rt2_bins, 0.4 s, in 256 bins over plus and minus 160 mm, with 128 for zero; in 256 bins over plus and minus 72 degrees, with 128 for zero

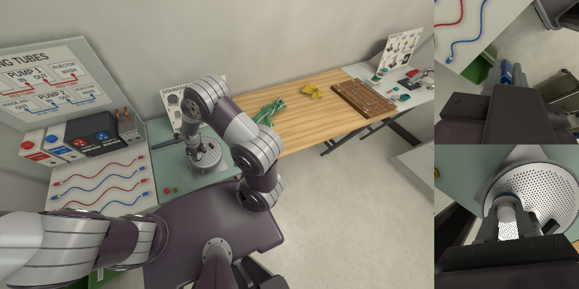R 369 -42 987, 0 0 -100, 83 -56 0, 33. L 201 486 1087, 0 -1 -100, -79 -61 1, 23. Base. Camera 4 -22 1691, 47 -18 -86, -36 -93 0

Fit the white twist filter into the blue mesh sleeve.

0 128 128 128 128 128 127 126 128 128 128 128 128 128 191 128 128 128
